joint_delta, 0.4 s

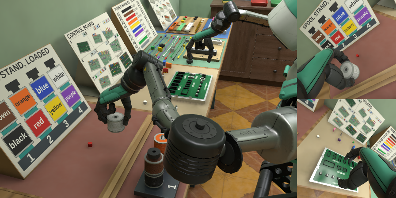R joints 109 84 -76 125 -103 78 -138, 493 -304 972, -1 0 -100, 100 0 -1, 61, tips 15 9 124, 23 85 125, 6 84 125, -10 40 66, -21 39 60. L joints 116 58 -93 112 64 -79 66, 579 212 935, 1 1 -100, -98 -18 -1, 44, tips 15 -15 125, 24 -74 126, 6 -74 126, -10 -43 56, -22 -42 51. Torso joints 156. Base. Camera 122 888 1436, 40 -79 -47, -89 -45 0

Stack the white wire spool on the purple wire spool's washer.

R499500499500499499500499t500500500i500500500m500500500r500500499l501500499 L518408535572523395632485t501486498i499507499m500507498r500499500l500500500
